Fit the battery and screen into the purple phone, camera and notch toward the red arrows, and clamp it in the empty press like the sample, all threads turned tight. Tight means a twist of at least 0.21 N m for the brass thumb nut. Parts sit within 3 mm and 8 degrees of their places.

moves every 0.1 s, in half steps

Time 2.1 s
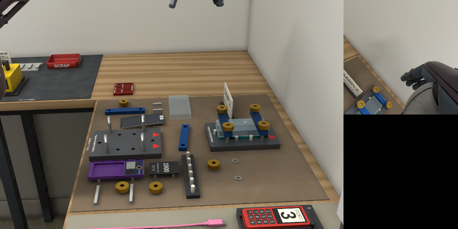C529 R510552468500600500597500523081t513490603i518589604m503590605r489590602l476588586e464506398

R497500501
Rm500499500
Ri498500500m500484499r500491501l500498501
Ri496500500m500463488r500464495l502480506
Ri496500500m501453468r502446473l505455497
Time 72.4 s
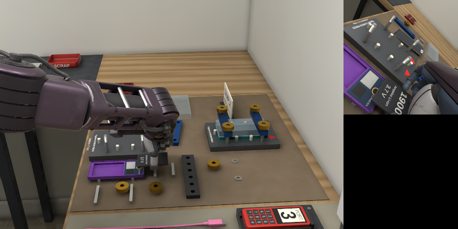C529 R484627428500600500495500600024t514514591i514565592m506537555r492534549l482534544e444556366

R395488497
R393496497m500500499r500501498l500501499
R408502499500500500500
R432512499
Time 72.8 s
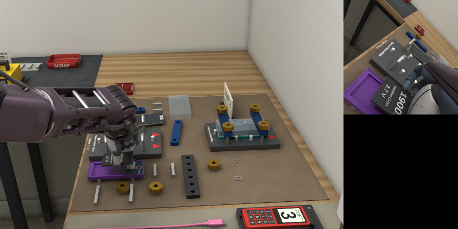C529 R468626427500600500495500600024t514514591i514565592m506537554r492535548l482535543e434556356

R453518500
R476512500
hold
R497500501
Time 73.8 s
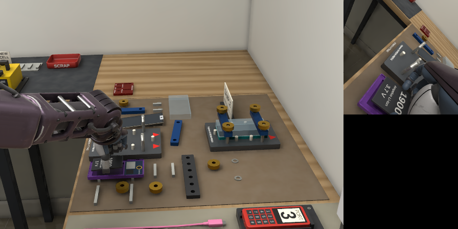C529 R462629427504600498495502600024t514514591i514565592m506537553r492535547l482536543e431557354

R502504501490502478500
R501506503494500484500
R499510502
R496508503
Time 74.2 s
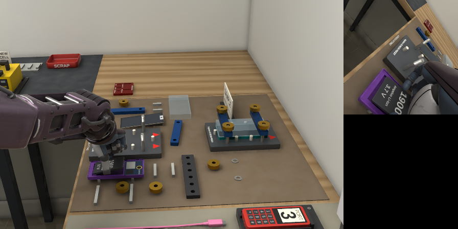C529 R463630427515599494496507600024t514514591i514565592m506537553r492535547l482536543e431557354

hold
R496500505
R496500505502500501500
R496502503505500503500
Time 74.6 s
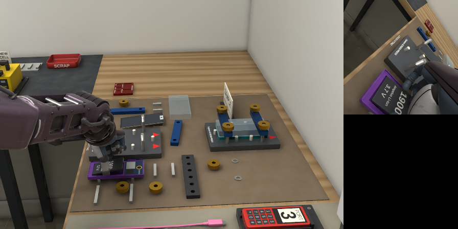C529 R462631427515599494496506600024t514514591i514565592m506537553r492535547l482536543e431558354

R497502501510500502500
R498502499510500502500
R498502499508500502500
hold
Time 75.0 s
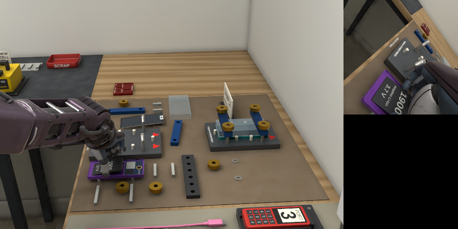C529 R462631427513599500496500600024t514514591i514565592m506537553r492535547l482536543e430558353

Rt500508498i500491497r500501500
Rt500503499i500497499r500501500
Rt500499500i500501500r500499500
Rt498497500i500504500r500499500
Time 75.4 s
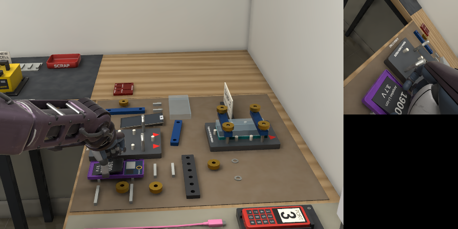C529 R462631427513599501496500600025t514514591i514565592m506537553r492536547l482536543e429558353

Rt498495501i500505500
Rt500496501m500499503r500500501l500499501
Ri499502500m500500505r500499505l500498504
Rm500500505l500499503
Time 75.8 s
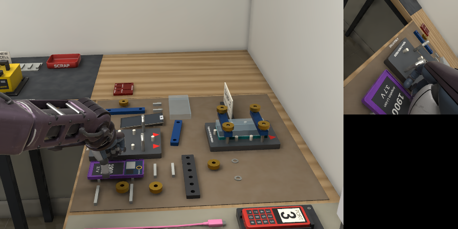C529 R462631427513599501496500600031t513509592i514570592m506537556r492535549l482534544e429558353

R499500502501500503500t500499500m500500505l500499504
R506498501498500514500m500500504r500500502l500499503
R513498501497500525500t500503499i501494500m500500503r500500503l501499503
R514496504498500523500t501509499i501493500r500500503
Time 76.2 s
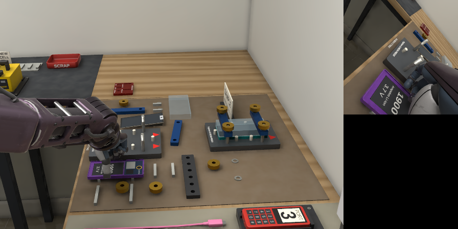C529 R463631427505600500496500600031t513509592i513569592m506537561r492534553l482533549e432558354

R507498503t500504499i500497499r500500501
R504500502t500502500i500496500r500500501l500500501
R502502501t500502499i500495500
R504502502t500503500
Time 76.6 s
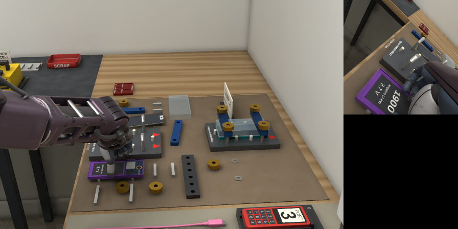C529 R464631427500600500496500600023t513514591i513563591m506537562r492534555l482533550e434558356

hold
R502506501t500503500
R499512502i500499500
R497514501t501503500
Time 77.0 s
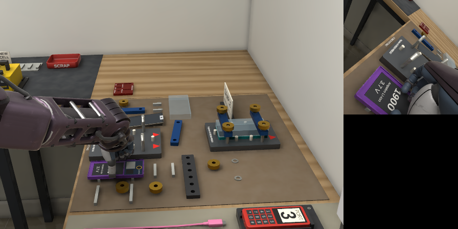C529 R464632427500600500496500600017t513518591i514559591m506537562r492534556l482533550e434558356

R497510501t500502499i500496499r500500499l500500499
R496508500t501505498i501493498m500500498r500500498l500500498
Rt501509498i502490497m500500497r500500497
R497500501t501507499i501495499l501500498
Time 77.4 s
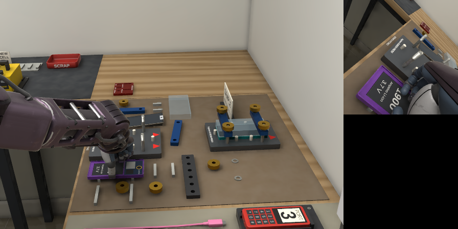C529 R464633427500600500496500600009t514523588i515552589m506537560r492534554l482533549e434558356

R497490501t501497502i499507503m500500502r500500502l500500501
R495480502t500493503i498509503r500500502
R493476501t500494502
Rr500500501l500500501
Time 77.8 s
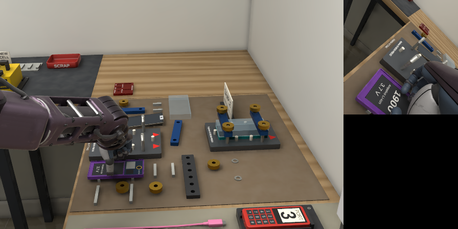C529 R463630427500600500496500600015t514520591i514558591m506537562r492534555l482533549e433558355

hold
hold
hold
R498498499
hold
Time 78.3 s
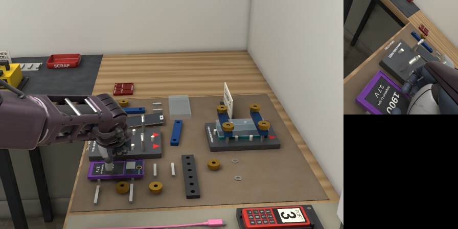C529 R463630427500600500496500600015t514520591i514559591m506537562r492534555l482533550e433558355

hold
hold
R501482503
R505468503
R511468505501498498500
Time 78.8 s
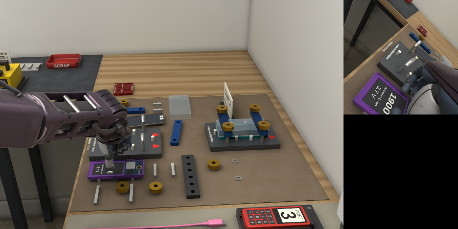C529 R464627427500600500496500600015t514520591i514559591m506537562r492534555l482533550e432557354

R514482504
hold
R505498503
hold
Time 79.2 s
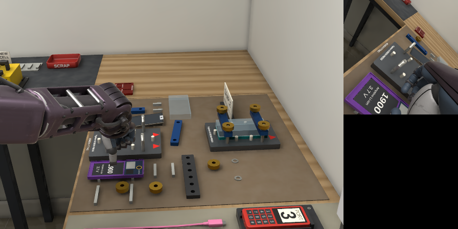C529 R466624427500600500495500600015t514520591i514559591m506537562r492534555l482533550e432557355

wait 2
Rt500500501i500501502
Rt500495506i499507508
Rt500486513i498518513
Rt500476512i499524510
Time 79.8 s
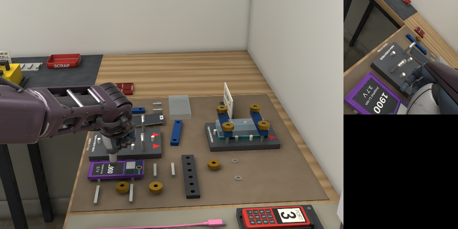C529 R466624427500600500495500600031t514511601i512573603m506537562r492534555l482533550e433557355

Rt499477507i500519504
Rt499484501
Rt499493499i501505499
Rt499496499
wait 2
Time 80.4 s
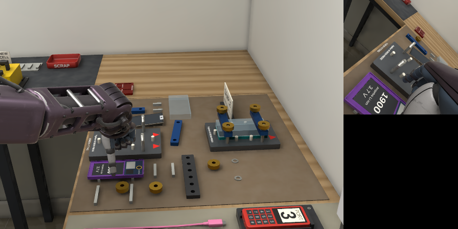C529 R466624427500600500495500600061t513490603i513589604m506537562r492534555l482533550e433557355

Rt500510501i500490501
Rt500507502i500493502
Rt500506501i500498501
Ri500498500
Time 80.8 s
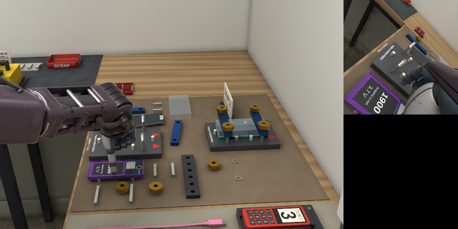C529 R466624427500600500495500600051t513496605i513583606m506537562r492534555l482533550e433557355

Rt500506501i500492501m500500499r500500499l500500499
Rt500502500i500496500m499500500r499500500l501500500
Rt500504500i500498500
Rt500499499i500502499m500500501
Rt500501500i500497500
Rt500498500i500501500r501500500
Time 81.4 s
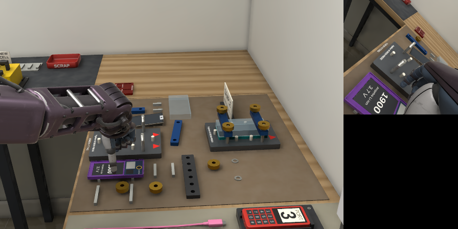C529 R466624427500600500495500600044t513501605i513578606m505537562r491534555l482533550e433557355

R499506502t500499500
R497520501
R497530501497500501500
R497532501
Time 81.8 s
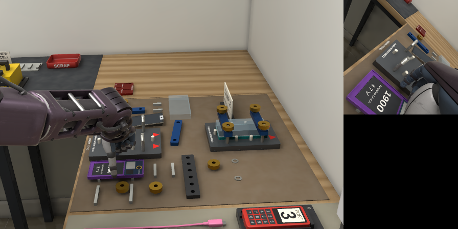C529 R466628427500600500495500600046t513500605i513579606m505537563r492534555l483533550e433557356

R499524502
hold
R499504502
hold
Rt500503500i500497500
